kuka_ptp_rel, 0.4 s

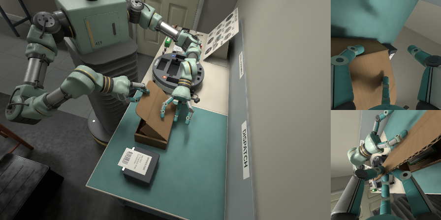R joints 59 40 -43 119 -117 73 -7, 498 -34 213, 29 82 -49, -44 -34 -83, 0, tips 0 -12 146, 5 4 147, -6 3 146. L joints 69 36 -70 96 -122 49 48, 636 37 123, 50 -68 -54, 85 26 46, 110, tips 0 63 147, 54 -31 147, -55 -31 147. Torso joints 359. Base. Camera 863 -299 710, -40 45 -80, 63 76 11

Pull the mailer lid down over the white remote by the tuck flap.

R: PTP_REL {A1 -17.63, A2 2.14, A3 5.80, A4 4.10, A5 0.52, A6 -19.11, A7 -8.83}
R: GRIP(9.8)
R: SET_thumb({thumb_x 0.0, thumb_y -10.2, thumb_z 2.8})
R: SET_index({index_x 8.8, index_y 5.1, index_z 3.2})
R: SET_middle({middle_x -9.8, middle_y 6.2, middle_z 3.4})
L: PTP_REL {A1 0.21, A2 -0.04, A3 -0.48, A4 0.81, A5 -1.24, A6 0.35, A7 0.24}
L: GRIP(110.3)
